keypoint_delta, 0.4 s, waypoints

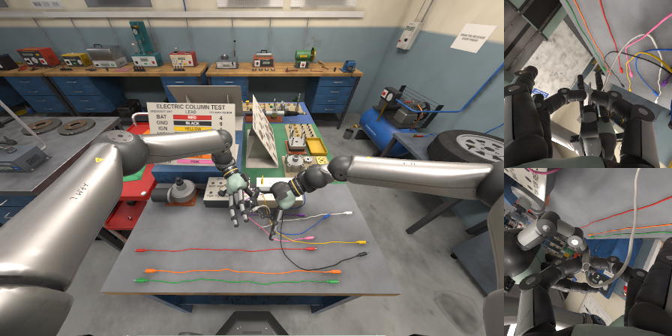R 12 515 320, -82 55 -17, 49 51 -70, 10, tips 0 -17 130, 23 103 129, 0 11 131, -23 103 129. L 2 525 319, 50 50 -71, 51 50 71, 4, tips 0 13 128, 23 -78 145, 0 -9 131, -23 -78 145. Base. Head 0 44. Camera 687, 0 70 72, 100 0 0

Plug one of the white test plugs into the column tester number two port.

R500501500505504492495493507t500509495i500497503m500486491r500497503 L500500500498497497502502504t500484489i500500500m500526479r500500500 B500500500 E499500
